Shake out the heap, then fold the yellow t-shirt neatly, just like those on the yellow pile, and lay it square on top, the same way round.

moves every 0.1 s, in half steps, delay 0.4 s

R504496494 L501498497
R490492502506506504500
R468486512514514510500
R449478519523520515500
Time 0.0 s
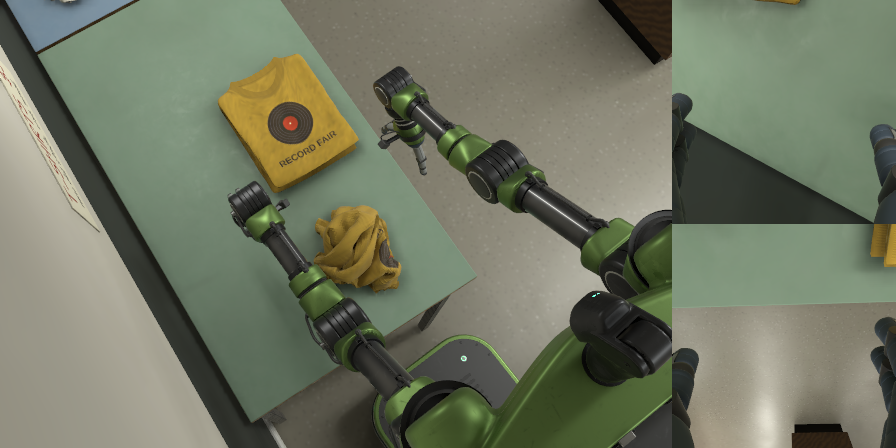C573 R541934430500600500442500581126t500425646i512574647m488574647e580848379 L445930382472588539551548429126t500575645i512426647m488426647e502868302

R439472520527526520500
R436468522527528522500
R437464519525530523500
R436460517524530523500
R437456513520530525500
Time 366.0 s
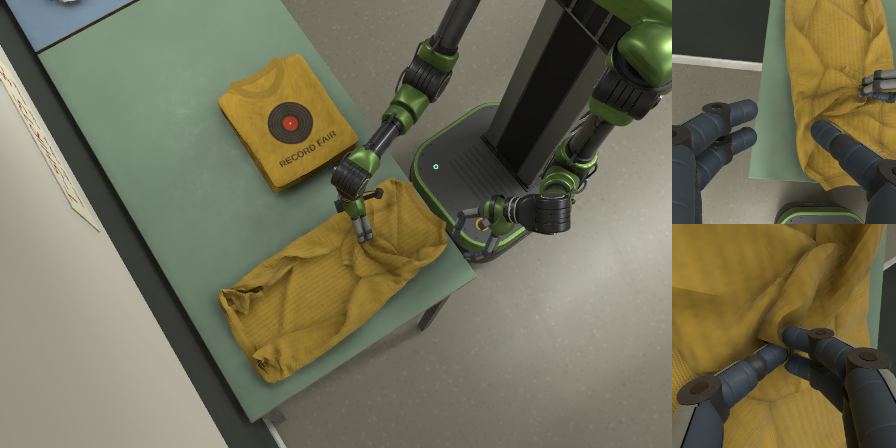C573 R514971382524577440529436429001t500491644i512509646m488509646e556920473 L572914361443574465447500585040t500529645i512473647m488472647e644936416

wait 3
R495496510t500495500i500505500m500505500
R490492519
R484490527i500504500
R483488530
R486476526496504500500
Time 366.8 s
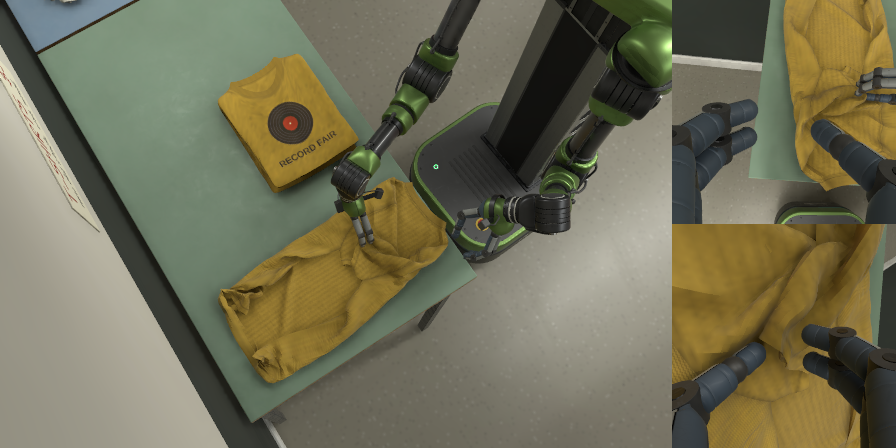C573 R514971382524577440529436429027t500478645i512521646m488521646e556920473 L572914361443574465447500585040t500529645i512473647m488472647e644936416

R491462521493510498500
R494450517490514497500
R493444515490516497500
R495444515490516497500
R495444510490518497500
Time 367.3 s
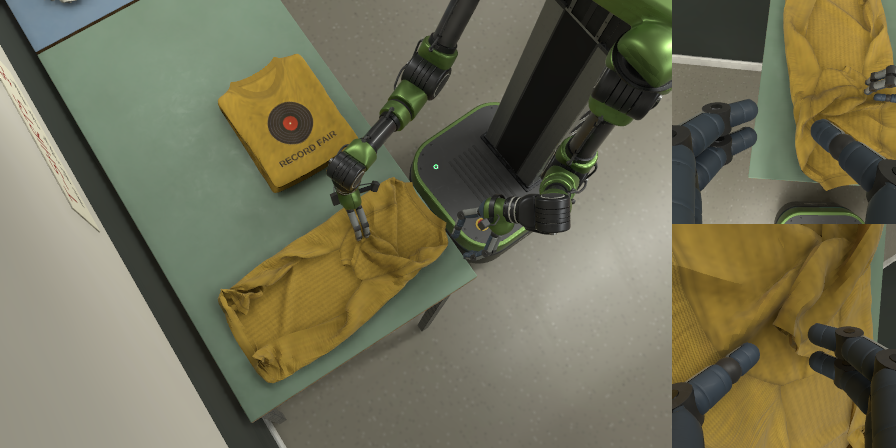C573 R511968387524576439528435429036t500473645i512526646m488526646e556921476 L572914361443574465447500585040t500529645i512473647m488472647e644936416

R494452500489524498500
R491462488489532498500
R490468480487538499500
R489468476487540499500
R490468478485540499500
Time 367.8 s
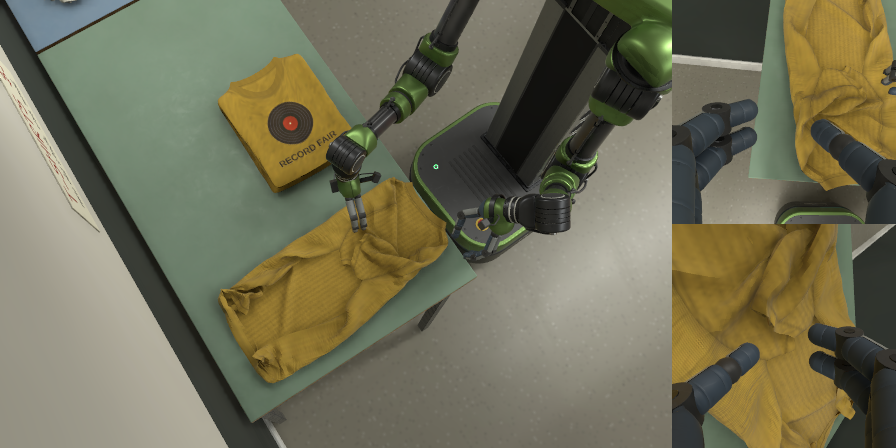C573 R509958389517571432519430431036t500473645i512526646m488526646e557924480 L572914361443574465447500585040t500529645i512473647m488472647e644936416

R490466480485540499500
R492466484484542497500
R491466488485542495500
R493466492485540495500
R493464494485540493500
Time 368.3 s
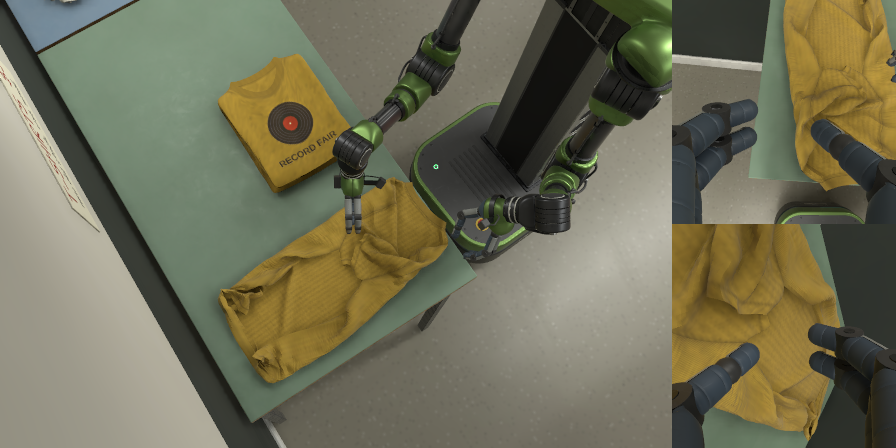C573 R507951385499565424500424435036t500473645i512526646m488526646e559925481 L572914361443574465447500585040t500529645i512473647m488472647e644936415

R494464496483540494500
R495464498482538492500
R496464501484538491500
R497464503483538489500
R498464507483538489500
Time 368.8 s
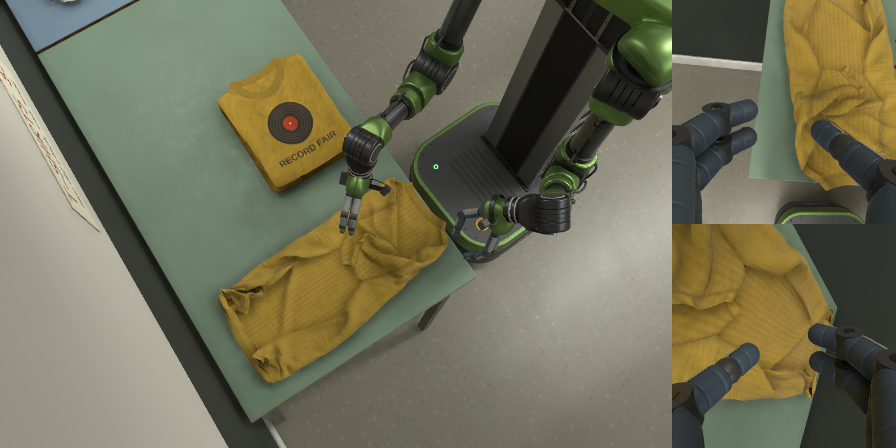C573 R505944382478557421480418446036t500473645i512526646m488526646e561926482 L572914361443574465447500585040t500529645i512473647m488472647e644936415

R499466509483538489500
R502466512482536487500
R503470514482534487500
R502476512488524490500
hold
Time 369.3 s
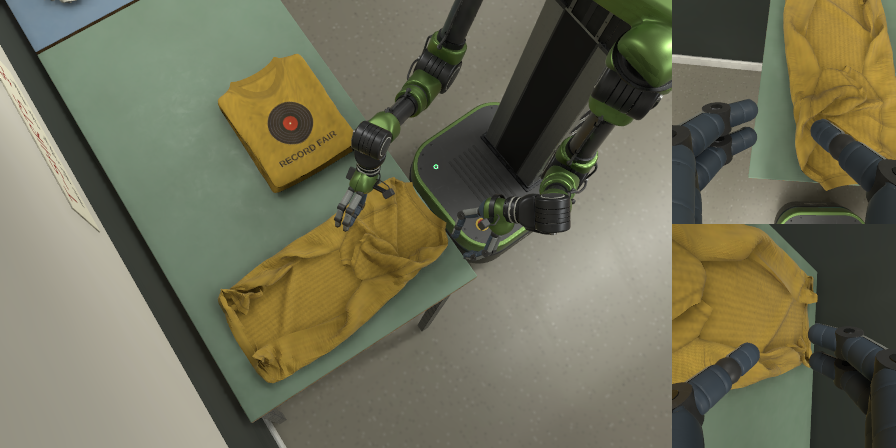C573 R503937382461550423462415464036t500473645i512526646m488526646e564928484 L572914361443574465447500585040t500529645i512473647m488472647e644936415

hold
hold
hold
R503490507494512496500
R505480513488522490500
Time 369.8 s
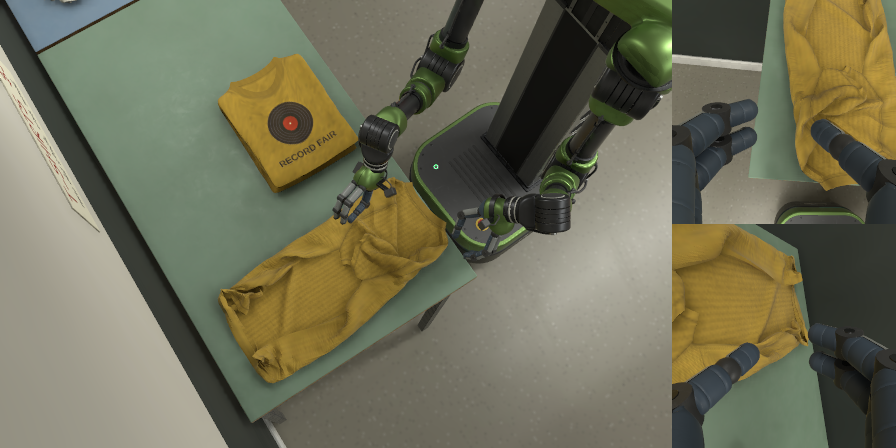C573 R503932384450547427451415479036t500473645i512526646m488526646e566929485 L572914361443574464447500585040t500529645i512473647m488472647e644936415

R507474519484530487500
R510472522483534483500
R512472526482534481500
R514472527482534481500
R515474529482532481500
R517476528482532479500
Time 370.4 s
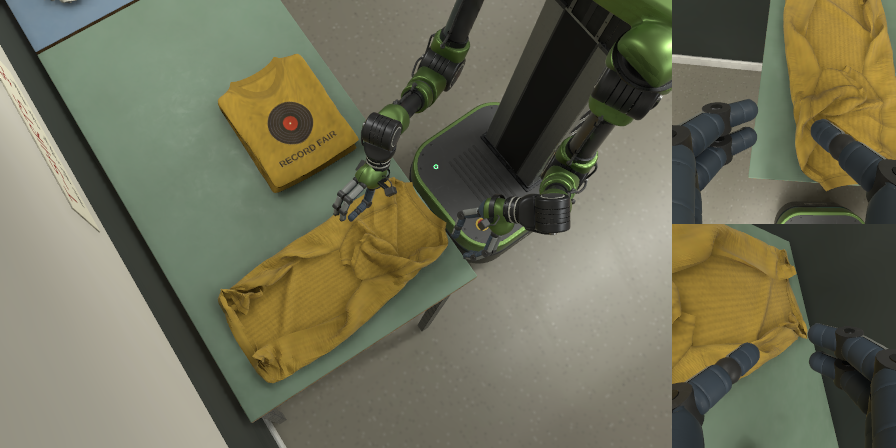C573 R503930385445545430446417488036t500473645i512526646m488526646e567930487 L572914361443574465447500585040t500529645i512473647m488472647e644936415

R519476529483532478500
R522478530483530477500
R525480531483530477500
R525480531483528477500
R527480533482528475500
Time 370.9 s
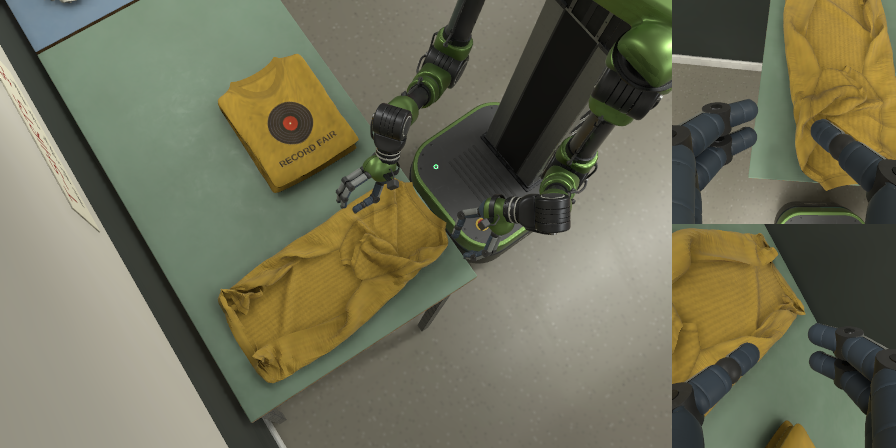C573 R506925390436545438435425512036t500473645i512526646m488526646e570931489 L572914361443574465447500585040t500529645i512473647m488472647e644936415

R530482534482528475500
R532484533483528472500
R533484532483526472500
R536486534483526472500
R539488535485526471500
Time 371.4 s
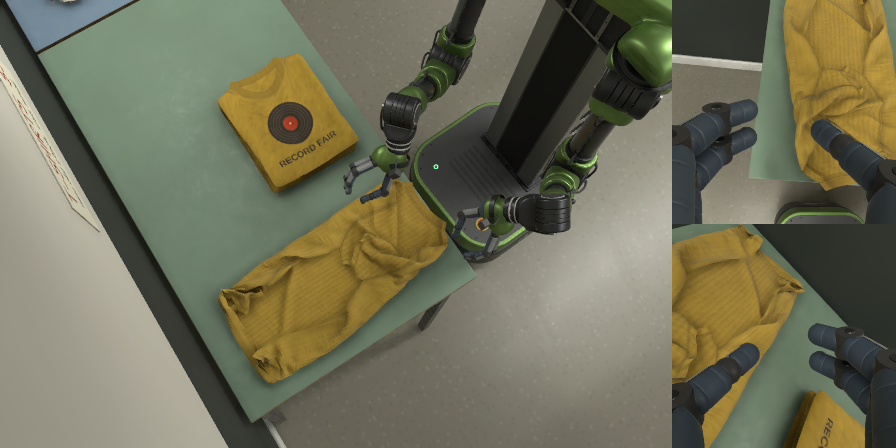C573 R510921396432549446429439534036t500473645i512526646m488526646e572933492 L572914361443574465447500585040t500529645i512473647m488472647e644936415

R540486534484524470500
R542486533484524470500
R544488533484522470500
R546488532484522470500
R547488534486522467500
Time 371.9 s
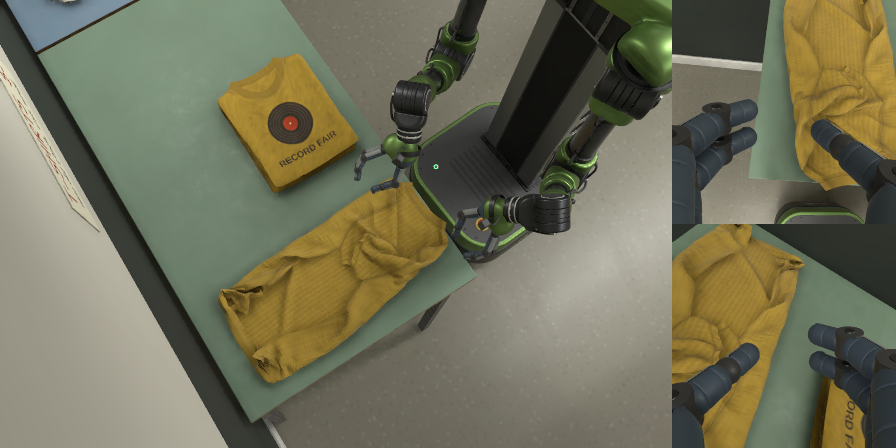C573 R517918403432557453427458554036t500473645i512526646m488526646e575934496 L572914361443574465447500585040t500529645i512473647m488472647e644936415

R549490533486520467500
R550488532486520467500
R552490530486518469500
R538492522491512476500
R522494513
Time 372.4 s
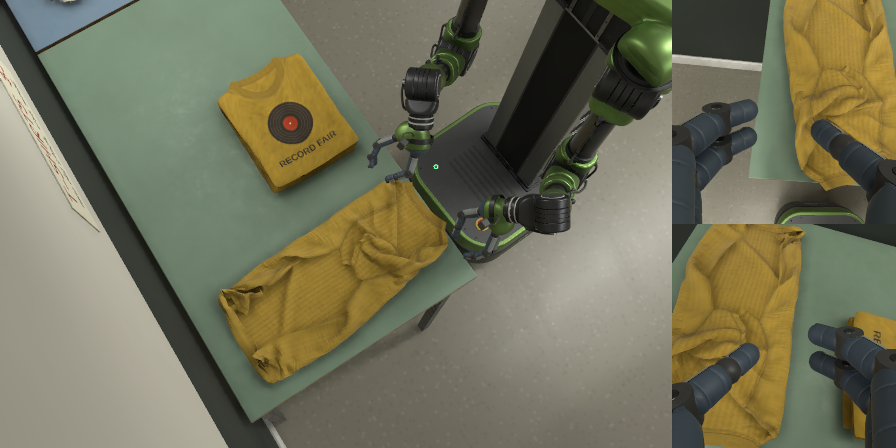C573 R526916409439566457430481569036t500473645i512526646m488526646e578935500 L572914361443574465447500585040t500529645i512473647m488472647e644936415

hold
hold
hold
hold
R486504492504494511500t500502500i500499500m500499500 L504500492
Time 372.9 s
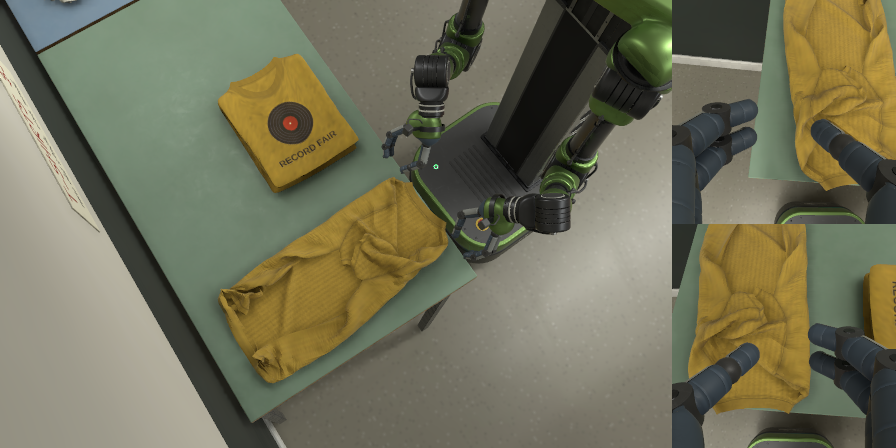C573 R535914414448574458436499577036t500473645i512526646m488526646e580936504 L572914361443574464447500585040t500529645i512473647m488472647e644936415

R470508483508488522500t500507498i500495499m500495499 L504500483498498501500
R457512476511482530500t500503500i500498500m500498500 L505502474498496501500
R453514473513480534500t500507498i500494499m500494499 L504502471
R455514470515478535500t500498501i500501501m500501501 L506502470500494500500
R457514471515476535500 L508502469
R459512470514476533500 L508502471500494500500
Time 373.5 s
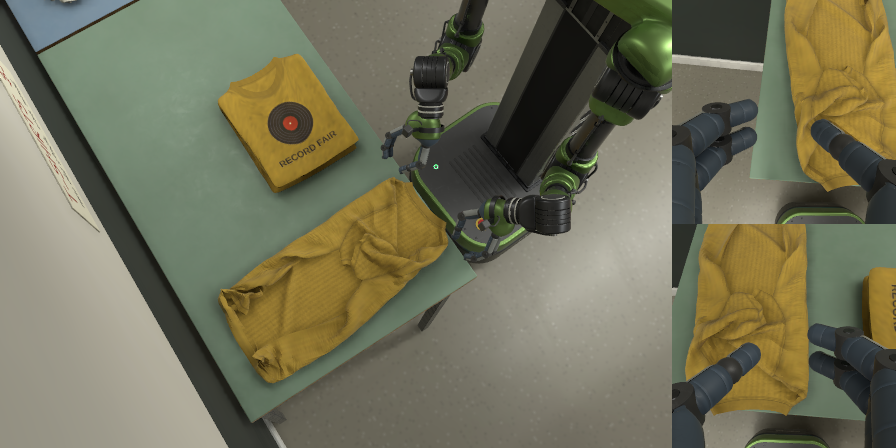C573 R533915413446573458435495576033t500475645i512525646m488525646e580936503 L572914360443574464446500584040t500529645i512473647m488472647e644936415

R459512470514476533500i500501500m500501500 L508502471
R461514470516474530500 L508502471500494500500
R464516471516474530500 L508502471
R465514470516472530500 L508502471498494501500
R468516471516472530500 L510502471
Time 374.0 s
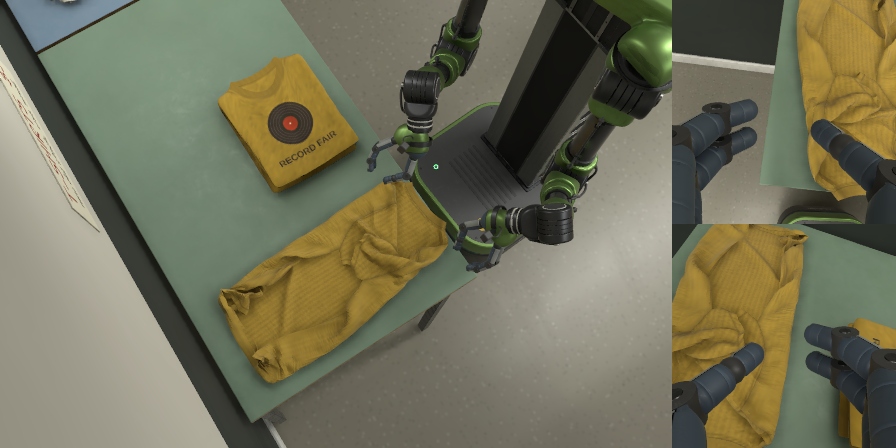C573 R523918407436563455428472563031t500476645i512524647m488524647e578935500 L573915353445574462444500583040t500529645i512473647m488472647e643936412

R472516470517472528500 L510502471498494501500
R474516469517472528500 L510500471
R474518469517470528500 L511500472500494500500
R474520471516470526500 L512500470
R477520472516468526500 L513502472500494500500
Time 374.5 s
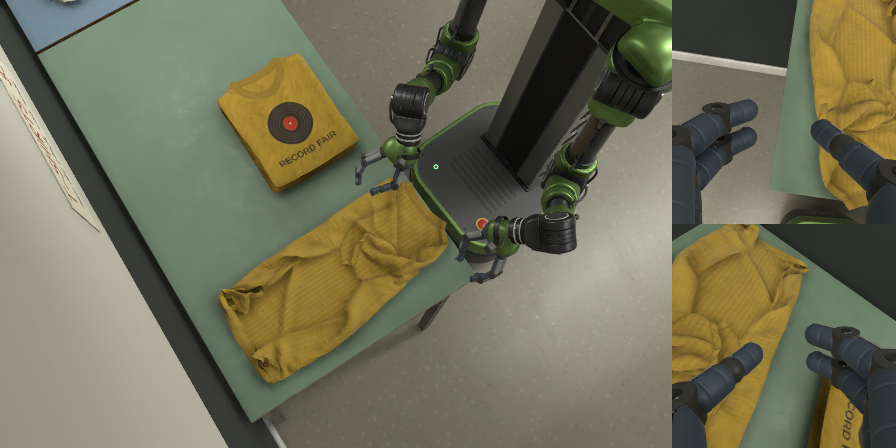C573 R516921400433554450426450545031t500475645i512524647m488524647e575934496 L575916347446574460441500581040t500529645i512473647m488472647e643935410

R479520474517468523500 L513502472
R481522473517468523500 L513502472500494500500
R484524474517468523500 L513500472
R486524473517466523500 L513500472498494501500
R488526474517466522500 L513500472
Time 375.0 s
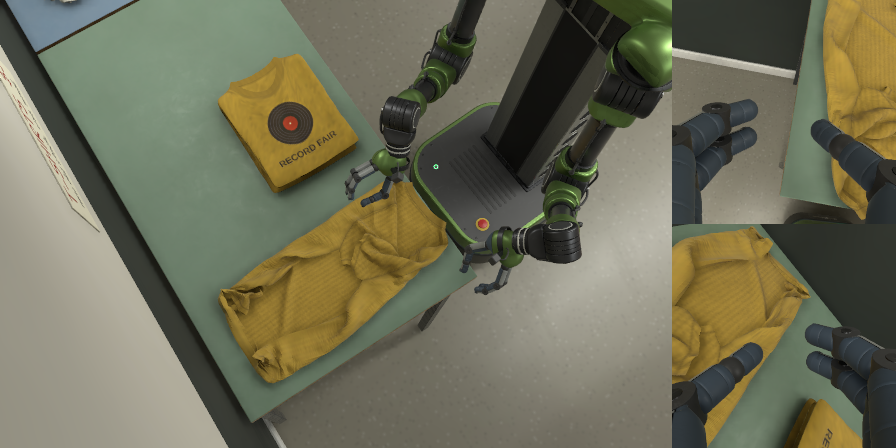C573 R510925394434548442430432523031t500475645i512524647m488524647e572933492 L577917340447574458438500579040t500529645i512473647m488472647e642935407

R489528476518466519500 L515502471500494500500
R492528478518464519500 L516500473
R492528479518464519500 L516500473500496500500
R494530483518464519500 L516500473498496501500
R496532484517464517500 L517500472498494501500
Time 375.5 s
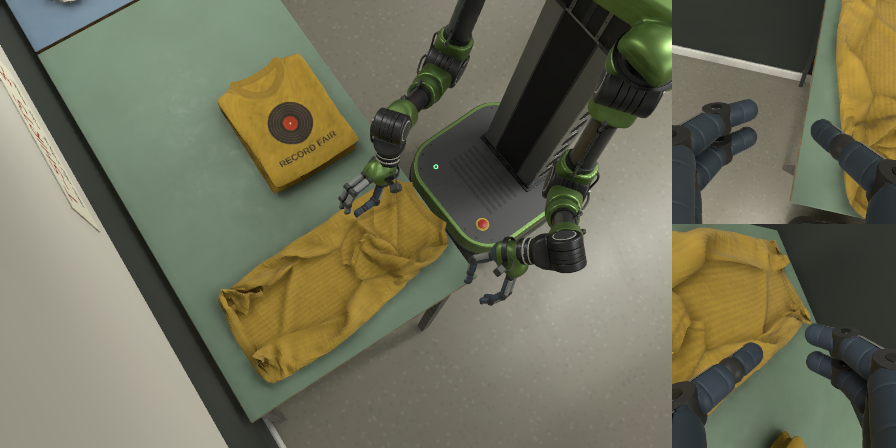C573 R507930387441545433440420499031t500475645i512524647m488524647e570931489 L579917334448574456435500576040t500529645i512473647m488472647e642934405

R496532484516462515500 L517500472
R499534485518462515500 L517502472500494500500
R500534489518462513500 L517502472500494500500
R501534491518462513500 L518500474
R502536495518460513500 L518500474500494500500
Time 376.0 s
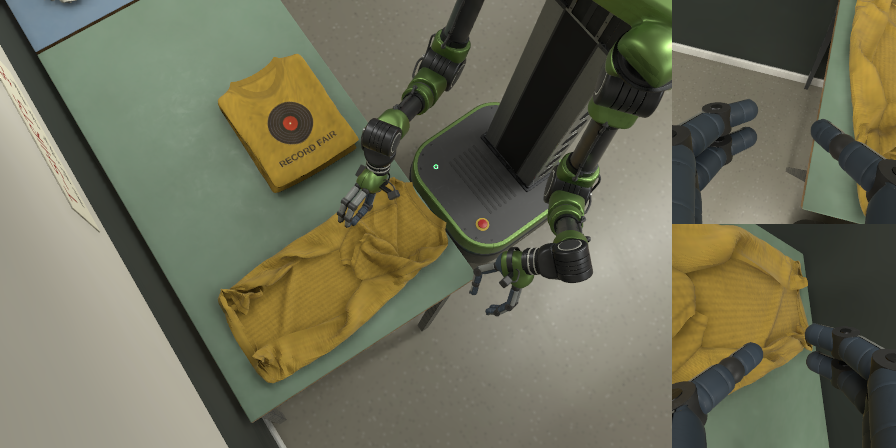C573 R505937382455547424456414473031t500475645i512524647m488524647e566929486 L583918327450573454433500574040t500529645i512473647m488472647e643933401

R505536496517460511500 L518500474
R506536498517460511500 L518500474498494501500
R506536500516460509500 L518500474
R508538504518460508500 L520500473500494500500
R509536507517460506500 L522500473
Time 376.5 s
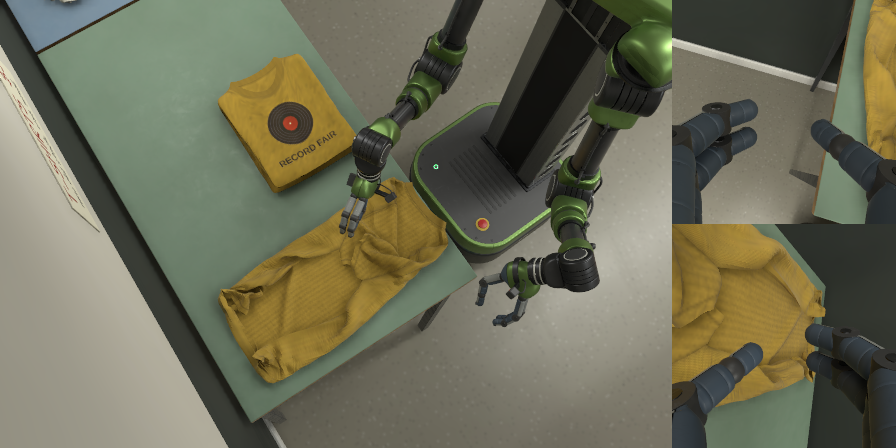C573 R506943380470553421472415454031t500475645i512524647m488524647e564928483 L586918322451574453430500572040t500529645i512473647m488472647e643933399

R510536509517460506500 L521500475500494500500
R509536512517458504500 L521500475
R509536514517458504500 L523498475497494499500
R511534517516458503500 L523498475
R511534519516458503500 L523500475500494500500
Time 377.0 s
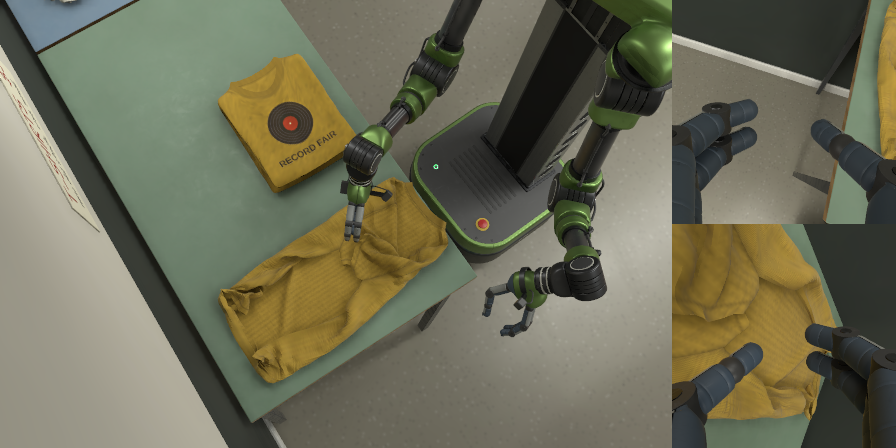C573 R507951379489561422493421439031t500475645i512524647m488524647e561925480 L589919316453573451428499569040t500529645i512473647m488472647e644932396

R511534524515458501500 L523500475
R512532526515458501500 L523498476498494501500
R512530527515458499500 L523498476
R513528529515460499500 L522500479498494501500
R508518522510470498500 L518500485500496500500
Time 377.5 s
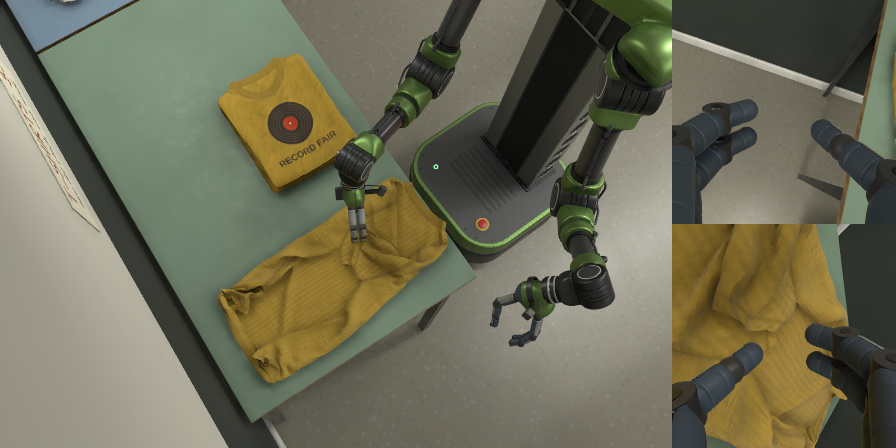C573 R510959382509570429514428432031t500475645i512524647m488524647e558923478 L594919310455573450426500567040t500529645i512473647m488472647e645931394

hold
L504498499
hold
hold
hold
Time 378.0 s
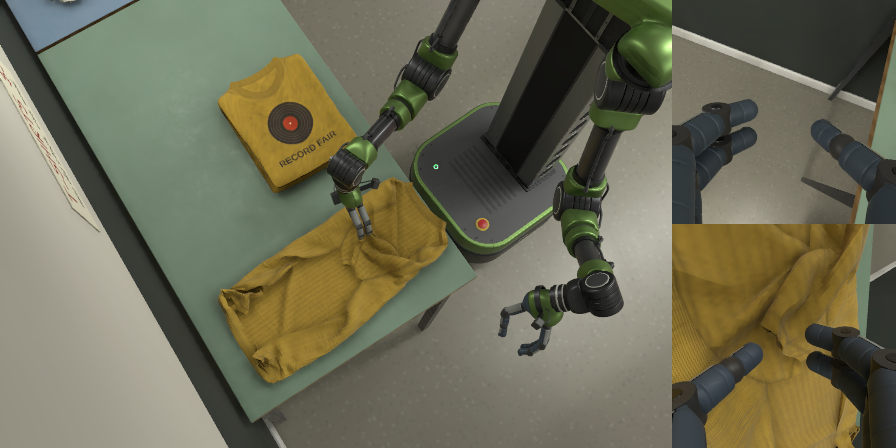C573 R512965387528576441533435432031t500475645i512524647m488524647e555921476 L598919305456573448423500564040t500529645i512473647m488472647e646930391

R503504497503496501500
R505508492505492502500
R508512486506488504500
R510512486507486506500
R510512486507486506500
R510510486506486504500
